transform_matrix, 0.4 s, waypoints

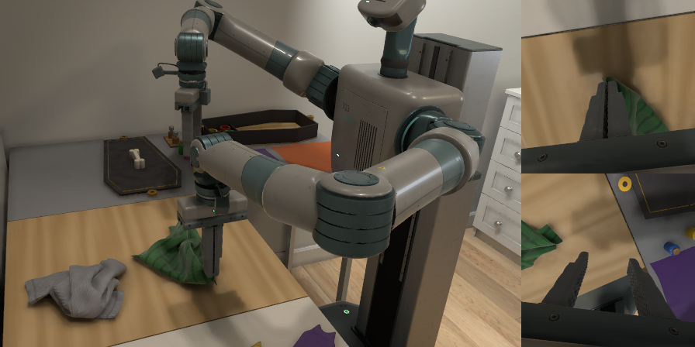R 465 -252 933, -1 -1 -100, -56 -83 1, 57. L 533 122 814, 0 0 -100, 100 2 0, 2. Base. Camera 804 915 1423, -38 -82 -42, -92 40 6
right matrix: 0.830 -0.558 -0.006 0.465 -0.558 -0.830 -0.005 -0.252 -0.002 0.008 -1.000 0.933; gripper: 0.057
left matrix: -0.018 1.000 -0.001 0.533 1.000 0.018 0.000 0.122 0.000 -0.001 -1.000 0.814; gripper: 0.002
base: 0.000 0.000 0.000

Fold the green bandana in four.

right matrix: 0.771 -0.636 0.000 0.478 -0.636 -0.771 -0.003 -0.240 0.001 0.002 -1.000 0.922; gripper: 0.045
left matrix: -0.011 1.000 -0.003 0.530 1.000 0.011 0.003 0.140 0.003 -0.003 -1.000 0.815; gripper: 0.000
